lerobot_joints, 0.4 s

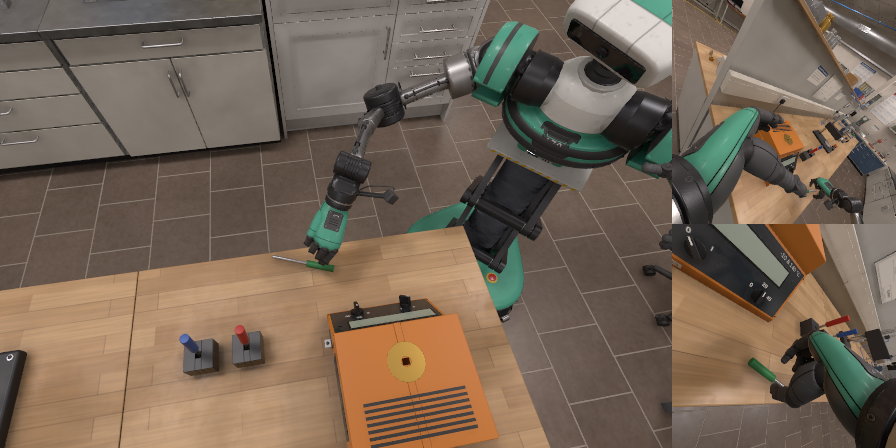R joints 65 46 -38 83 50 -72 -7, 661 -316 936, 11 -24 -96, 92 40 1, 22, tips 15 21 124, 16 72 125, 6 44 74, -10 40 66, -21 39 60. L joints 62 51 -2 141 62 -85 118, 432 142 1276, 48 -85 -23, -87 -49 2, 96, tips 15 12 123, 21 -106 124, 4 -106 125, -13 -107 122, -28 -104 102. Torso joints 213. Camera 966 -82 1717, -42 -28 -86, -58 81 2
{"right_j1.pos": 65.0, "right_j2.pos": 45.5, "right_j3.pos": -38.3, "right_j4.pos": 83.3, "right_j5.pos": 50.5, "right_j6.pos": -72.2, "right_j7.pos": -7.3, "right_grip.pos": 23, "right_thumb_x.pos": 15.3, "right_thumb_y.pos": 20.7, "right_thumb_z.pos": 124.1, "right_index_x.pos": 15.7, "right_index_y.pos": 72.5, "right_index_z.pos": 125.0, "right_middle_x.pos": 5.9, "right_middle_y.pos": 43.7, "right_middle_z.pos": 74.2, "right_ring_x.pos": -9.8, "right_ring_y.pos": 40.0, "right_ring_z.pos": 65.9, "right_little_x.pos": -20.8, "right_little_y.pos": 38.8, "right_little_z.pos": 59.8, "left_j1.pos": 61.7, "left_j2.pos": 51.5, "left_j3.pos": -1.9, "left_j4.pos": 141.3, "left_j5.pos": 61.7, "left_j6.pos": -84.6, "left_j7.pos": 117.7, "left_grip.pos": 100, "left_thumb_x.pos": 15.0, "left_thumb_y.pos": 12.0, "left_thumb_z.pos": 123.1, "left_index_x.pos": 21.1, "left_index_y.pos": -105.6, "left_index_z.pos": 124.2, "left_middle_x.pos": 4.0, "left_middle_y.pos": -106.2, "left_middle_z.pos": 125.3, "left_ring_x.pos": -12.6, "left_ring_y.pos": -106.9, "left_ring_z.pos": 121.5, "left_little_x.pos": -28.1, "left_little_y.pos": -104.4, "left_little_z.pos": 102.2, "t1.pos": 213.5}

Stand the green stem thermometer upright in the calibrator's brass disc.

{"right_j1.pos": 65.2, "right_j2.pos": 43.3, "right_j3.pos": -39.3, "right_j4.pos": 80.0, "right_j5.pos": 49.1, "right_j6.pos": -70.3, "right_j7.pos": -8.2, "right_grip.pos": 24, "right_thumb_x.pos": 15.3, "right_thumb_y.pos": 21.0, "right_thumb_z.pos": 124.0, "right_index_x.pos": 15.5, "right_index_y.pos": 71.9, "right_index_z.pos": 125.2, "right_middle_x.pos": 5.8, "right_middle_y.pos": 43.7, "right_middle_z.pos": 74.1, "right_ring_x.pos": -9.8, "right_ring_y.pos": 40.0, "right_ring_z.pos": 65.6, "right_little_x.pos": -20.5, "right_little_y.pos": 38.8, "right_little_z.pos": 59.8, "left_j1.pos": 61.6, "left_j2.pos": 51.5, "left_j3.pos": -1.8, "left_j4.pos": 141.3, "left_j5.pos": 61.7, "left_j6.pos": -84.5, "left_j7.pos": 117.7, "left_grip.pos": 100, "left_thumb_x.pos": 15.0, "left_thumb_y.pos": 12.0, "left_thumb_z.pos": 123.1, "left_index_x.pos": 21.1, "left_index_y.pos": -105.6, "left_index_z.pos": 124.2, "left_middle_x.pos": 4.0, "left_middle_y.pos": -106.2, "left_middle_z.pos": 125.3, "left_ring_x.pos": -12.6, "left_ring_y.pos": -106.9, "left_ring_z.pos": 121.5, "left_little_x.pos": -28.1, "left_little_y.pos": -104.4, "left_little_z.pos": 102.2, "t1.pos": 213.5}
